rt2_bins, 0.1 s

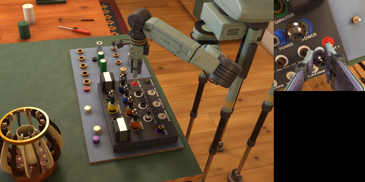R 577 99 145, 0 -1 -100, -38 -92 1, 18. Base. Camera 881 1125 952, -22 -73 -65, -97 24 6

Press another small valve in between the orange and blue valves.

0 127 147 128 128 128 128 255 128 128 128
